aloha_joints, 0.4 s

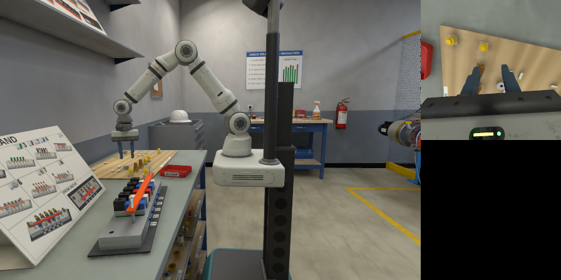R joints -15 31 104 0 45 -93, 570 141 100, 0 0 -100, 95 30 0, 37. Torso joints 527. Base. Camera 89 1102 347, 9 -98 -18, -100 -9 -2
[-0.268, 0.548, 1.809, 0.006, 0.783, -1.616, 0.34, 0.527, 0.000, 0.000, 0.000]

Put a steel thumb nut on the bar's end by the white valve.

[-0.134, 0.629, 1.712, -0.005, 0.801, -1.762, 0.35, 0.527, 0.000, 0.000, 0.000]
